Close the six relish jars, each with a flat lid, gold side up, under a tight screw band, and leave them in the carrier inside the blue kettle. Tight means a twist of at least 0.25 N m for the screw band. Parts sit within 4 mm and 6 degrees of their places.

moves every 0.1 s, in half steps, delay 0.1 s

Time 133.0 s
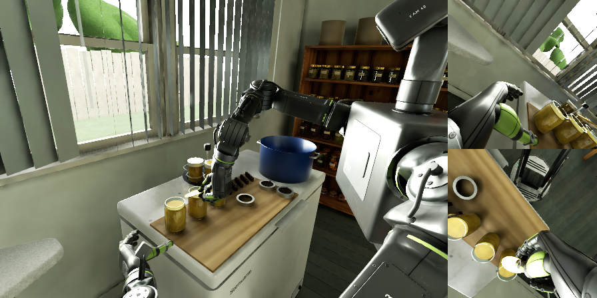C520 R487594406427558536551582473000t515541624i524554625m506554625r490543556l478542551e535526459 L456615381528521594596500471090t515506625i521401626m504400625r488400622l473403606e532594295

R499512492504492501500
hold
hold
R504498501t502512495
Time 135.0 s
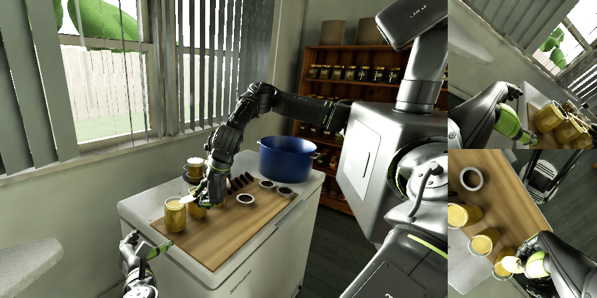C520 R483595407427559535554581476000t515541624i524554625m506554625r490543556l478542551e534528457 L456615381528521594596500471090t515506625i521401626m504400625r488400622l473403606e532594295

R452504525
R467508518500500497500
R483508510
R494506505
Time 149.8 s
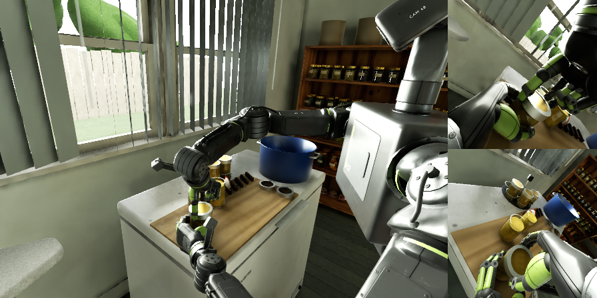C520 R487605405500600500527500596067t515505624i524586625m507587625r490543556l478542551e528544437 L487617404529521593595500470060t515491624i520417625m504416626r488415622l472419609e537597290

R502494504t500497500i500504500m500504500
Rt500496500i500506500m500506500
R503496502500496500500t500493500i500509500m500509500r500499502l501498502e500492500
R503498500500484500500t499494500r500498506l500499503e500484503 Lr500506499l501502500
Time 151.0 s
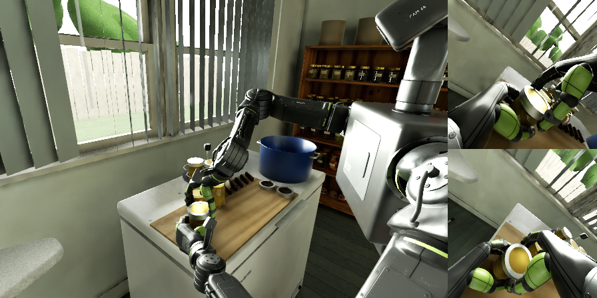C520 R487605406500600500421500561084t515497624i524596625m506597625r490541564l479539559e532532456 L486616404529520594596500470059t516491624i520417625m503416626r487416621l472420609e538597290

R503498500498398499500
R503496500498400499500r500499501e544490569 Ll499501500
R502496501499406502500
R502498501497414500500e532488541
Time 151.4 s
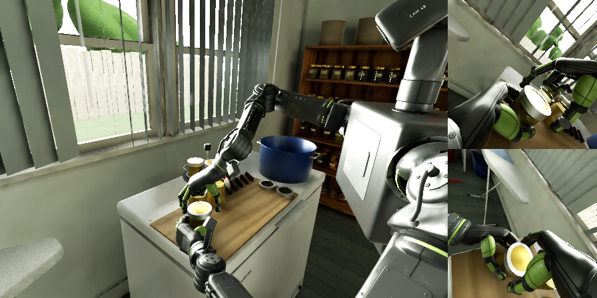C520 R487605406501600501401501490084t515497624i524596625m506597625r490541566l479539560e541529472 L486616404529521593596500471059t515491624i520417625m503416626r487416621l472420609e538597290

R500498500497424500500
R499496502497436500500
R499496502497444500500
R497496500499448502500
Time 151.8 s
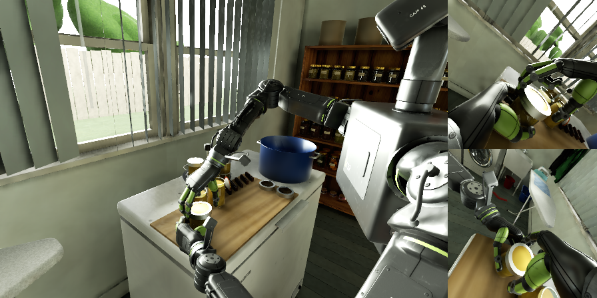C520 R488605406501600500421501439084t515497624i524596625m506597625r490540566l479539560e546526478 L486616404529521593596500471059t515491624i520417625m503416626r487416621l472420609e538597290

R498496499499450502500e500544510
R501498498500444500500e503576517 Lt501463492l500502500
R503500502500436500500
R502498501499424502500e486578485
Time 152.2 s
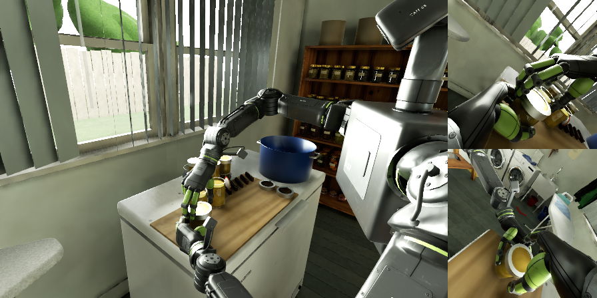C520 R487605406501600500457501410084t515497624i524596625m506597625r490540566l479539560e546537480 L486616404529521593596500470059t515491624i520417625m503416626r487416621l472420609e538597291

R501500498499410502500 Le496502499
R501500498500402500500
R502498497502398501500
R501496498500396503500t500502500i500499500m500499500e445508406 L501496498500500500500
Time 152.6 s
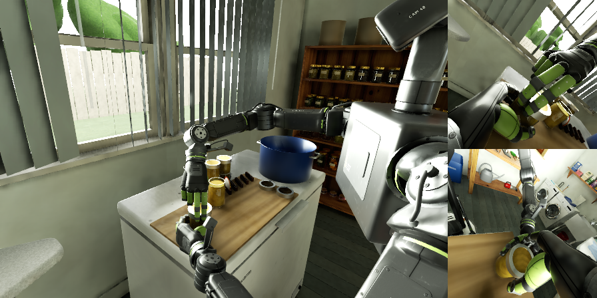C520 R487605406501600500527500404084t515497624i524596625m506597625r490540566l479539560e539548469 L486616404529521594596500471059t515491624i520417625m503417626r487416621l472420609e538597290

R501498498500396503500t500510501i500495501m500495500r500500499l500501499
R501498498502398501500t500503500i500499500m500499500r500500501l500501500 L503498500
R502498501503402500500t500511501i500494501m500494500r500500499l500501499e465488385
R502498501504418501500t500505499i500494499m500492500r500500501l501500500
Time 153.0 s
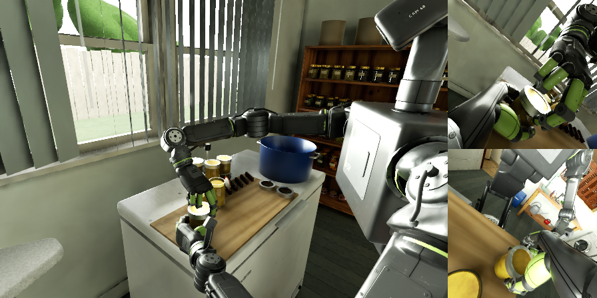C520 R487605406501600498586498449075t515503625i524594626m506594625r490540566l478540559e530548447 L486617404529521594596500471059t515491624i520417625m503417626r487416621l472420609e538597290

R502498501503452502500t500508499i500490499m500488500
R503500502503480502500t499496499i500492499m500499500
Rt499511501i500500501m500497500r500500499
Rt500526499i499495501m500491499r500500497l500500498
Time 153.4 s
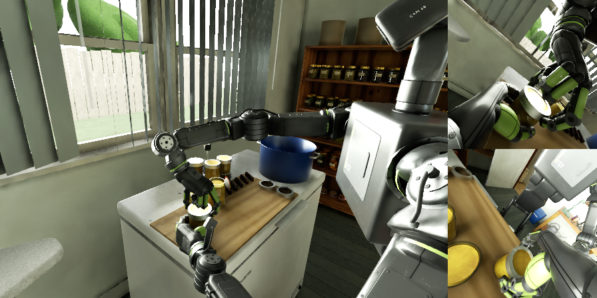C520 R487605406501600499595499469069t516504624i524586625m506588625r490540566l479539559e528547440 L486616404529521594596500471059t515491624i520417625m503417626r487416621l472420609e538597290

R502498501502500501500t501540494i499488500m500483497
Rt501536494i499485500r500500497l500500497 Lt500462492i501519498m501513498r501506500l499502500
Rt501536493i499483499m500479496r500500497
R504500501500502500500r500500497l501501498
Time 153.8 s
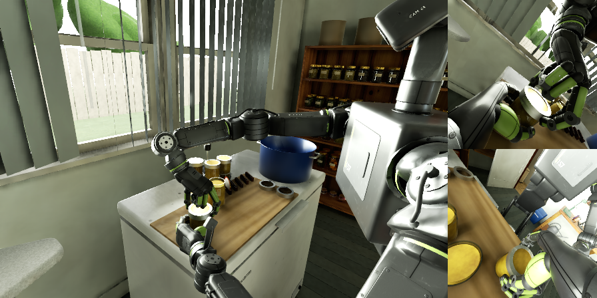C520 R487605406500600500595500469064t517509625i524587626m506589625r490540562l479539556e528547440 L486617404529521594596500471059t515491624i521418626m504417626r488416622l471420609e538597290

R504500501500520500500r500500497l501501498
R503500500500558500500r500500497l500501498
R503500502500590500500e525504592
R503502502500604500500r500501497l500500498
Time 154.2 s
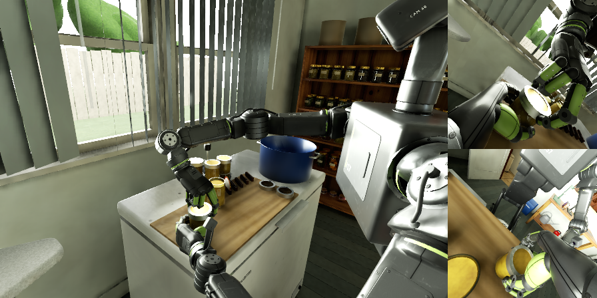C520 R487605406500600501576500436064t517509625i525587626m506589625r490540559l479541554e531548451 L486617404529521594596500471059t515491624i521418626m504416626r488416622l471420609e538597290

R503502502499606502500
R502500501499606502500t500534493l500501498e550502598
R500500503500606500500
R500500503499604502500m500480497r499501499e547476571
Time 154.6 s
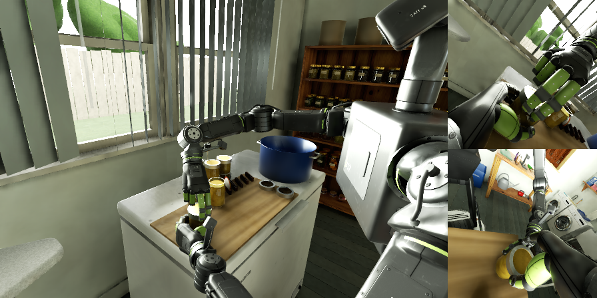C520 R487605405501600501508501400064t517509625i525587626m506589625r490541557l478541552e541547472 L486617404529521593596500471059t515491624i521417626m504416626r488416622l471420609e538596291

R500500503499596502500t500532494i498485499l500501499e537450554 Le497502500
R499500504499582502500t500531495m500481497r499501499
R499500504500570500500t500529495i497486499m500482497r500502499l500500499 Li499520497m501514497l501501500
R499500504502562501500t500528496
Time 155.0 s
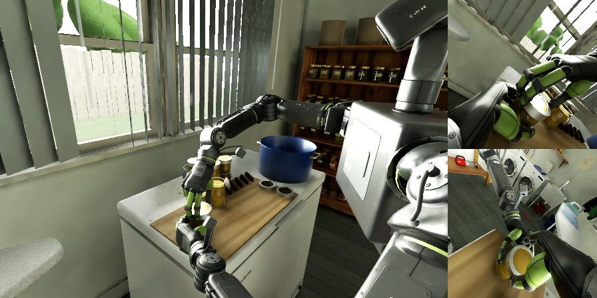C520 R487605405501600500453500411064t517509625i525587626m506589625r490542556l478542551e546539480 L486617404529521594596500471060t515491624i521417626m504416626r488415622l471420609e537596290

R501502506502560501500i497487499e501468498
R501502506500560500500t500527496m500483497
R503502507501564498500 Ll500503501
R501502506503568500500t499527496
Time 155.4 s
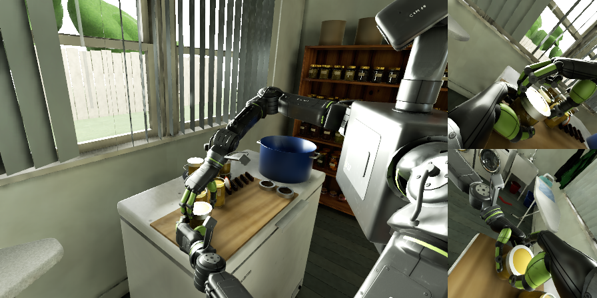C520 R487605405501600499416500446065t517509625i524588626m506589625r490543556l478542551e547532480 L486617405529521593596500470060t515491624i521417626m504416626r488416622l472420609e537596291

R501502506503580500500
R501502506503594500500
R501502506504596501500 Lt501463492l500502500
R501502506504586501500e461512445
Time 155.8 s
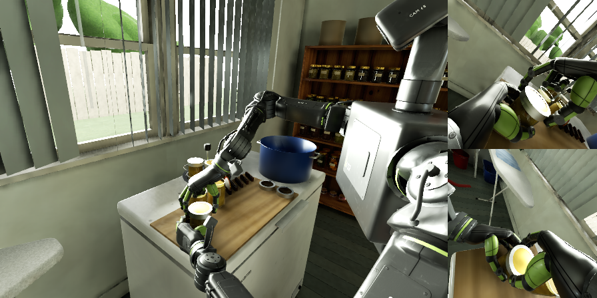C520 R487605405500600499400500507065t517509625i524588625m506589625r490543556l478542551e541537473 L487617405529521593596500470060t515491624i521417626m504416626r488416622l472420609e537596291

R503502507503572500500
R501500508503558500500
R503500510503548500500
R504500508503546500500e481506464
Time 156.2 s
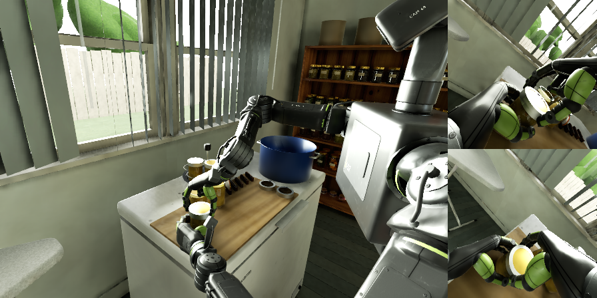C520 R487606405500600499411500546065t517508625i524587625m506589625r490543556l478542551e536538465 L487617405529521593595500470060t515491624i521417626m504416626r488416622l472420609e537596290

R503500507504546498500e481506462
R503502507504546498500
R504502508501546498500
R504500508501548498500
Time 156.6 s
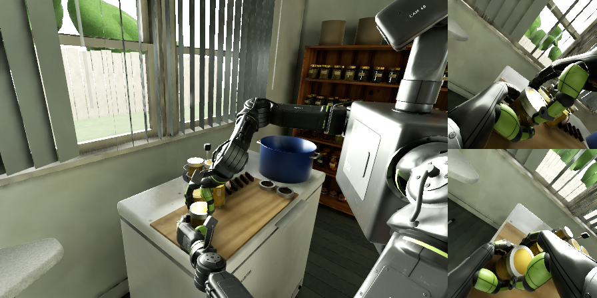C520 R487606405500600499434501575065t511508624i524586625m508589625r490543556l478542551e532541456 L487616405530521593595500469060t514491624i521418626m505416626r488415622l472419609e537597291

R502498501500496500500t507528497i498489500m498484498 L502496501500500500500
Rt511528497
hold
R503496502 Lt503462492i500519497m500513497
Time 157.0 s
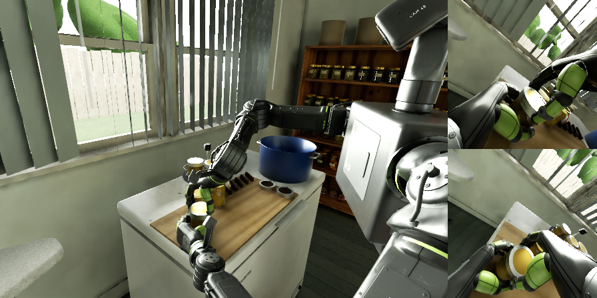C520 R487606405500600499432501573065t514508624i524587626m507588625r490543556l478542551e532542456 L487617405531521593595500469059t514491624i521418626m504417626r488416622l471420609e537596291

hold
Rt507531495i498487499m499483497 L503498500t503467494i500516498m500511498r500505499
R502496501500500500500 L503498500t501486499i500507499m500505499r500502500l500501500
R503496502500496500500 L501496498t500501500i500499500m500499500r500499500l500499500
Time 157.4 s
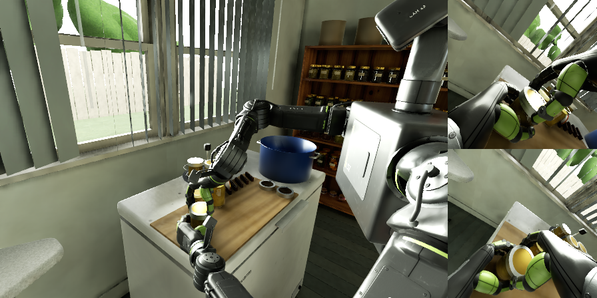C520 R487606405500600499431501573065t514508624i524586626m507588625r490543556l478542551e532541456 L487617405531521593595500469060t515492624i521417626m504416626r487416622l471420609e537597291

R502494501499494502500 Lt499503500i500497500m500497500r500497500l500497500
R502492501499496502500 L502496497t500504500i500495500m500495500r500495500l500496500
R502482501500502500500t504530496m499484498 L502498494t500513500i500486500m500486500r500487500l500484497
R502470501500506500500t501529496i499487500m500485498 L500498493t501514499i500486500m500485499r500488500l501482495
